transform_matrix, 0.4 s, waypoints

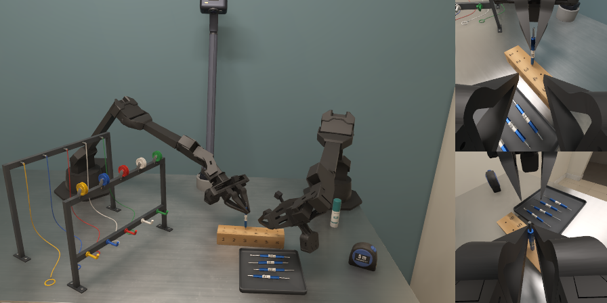R 377 132 105, 58 60 -55, 71 -70 -3, 6. L 434 187 109, -57 -56 -60, -70 71 0, 33. Camera 1416 85 671, -94 -1 -34, -2 100 3
right matrix: 0.402 0.711 0.577 0.377 0.375 -0.703 0.605 0.132 0.835 -0.027 -0.549 0.105; gripper: 0.006
left matrix: -0.428 -0.701 -0.570 0.434 -0.417 0.713 -0.564 0.187 0.802 -0.004 -0.598 0.109; gripper: 0.033

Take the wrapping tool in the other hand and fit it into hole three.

right matrix: 0.394 0.714 0.579 0.377 0.371 -0.700 0.611 0.133 0.841 -0.025 -0.540 0.099; gripper: 0.000
left matrix: -0.427 -0.702 -0.570 0.434 -0.417 0.712 -0.564 0.187 0.802 -0.003 -0.597 0.109; gripper: 0.032
